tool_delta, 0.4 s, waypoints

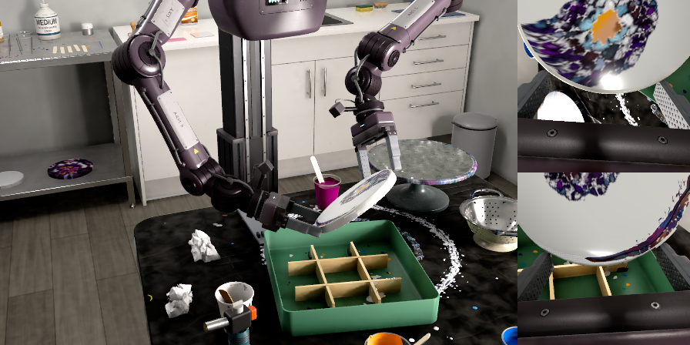R 112 649 1158, 94 28 -20, -13 -24 -96, 110. L 257 555 1221, 13 82 -56, -36 57 74, 110. Base. Camera 819, -1 41 91, 100 2 0

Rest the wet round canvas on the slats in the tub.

R517497511501510497500 L510498494502500504499
